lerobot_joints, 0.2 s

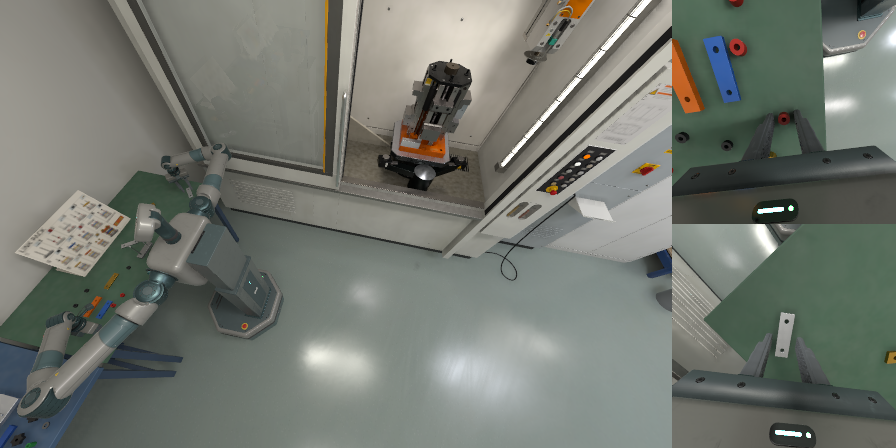R joints 98 83 -104 111 -92 84 -105, 466 -536 45, 0 0 -100, 74 68 0, 44. L joints 107 77 -122 128 -97 75 -40, 428 417 12, 0 0 -100, -100 2 0, 37. Torso joints 684. Base. Camera -731 395 1460, 5 -52 -85, -98 -18 5
{"right_j1.pos": 98.0, "right_j2.pos": 83.3, "right_j3.pos": -104.4, "right_j4.pos": 111.1, "right_j5.pos": -91.7, "right_j6.pos": 83.7, "right_j7.pos": -104.7, "right_grip.pos": 34, "left_j1.pos": 107.0, "left_j2.pos": 76.7, "left_j3.pos": -122.0, "left_j4.pos": 128.1, "left_j5.pos": -96.9, "left_j6.pos": 75.2, "left_j7.pos": -40.1, "left_grip.pos": 29, "t1.pos": 684.4, "forward.pos": 0.0, "left.pos": 0.0, "turn_left.pos": 0.0}

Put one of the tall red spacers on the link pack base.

{"right_j1.pos": 98.0, "right_j2.pos": 83.3, "right_j3.pos": -104.4, "right_j4.pos": 111.0, "right_j5.pos": -91.7, "right_j6.pos": 83.7, "right_j7.pos": -104.7, "right_grip.pos": 34, "left_j1.pos": 106.9, "left_j2.pos": 76.3, "left_j3.pos": -122.1, "left_j4.pos": 128.1, "left_j5.pos": -96.9, "left_j6.pos": 75.6, "left_j7.pos": -39.8, "left_grip.pos": 9, "t1.pos": 684.4, "forward.pos": -0.1, "left.pos": 0.1, "turn_left.pos": 0.0}
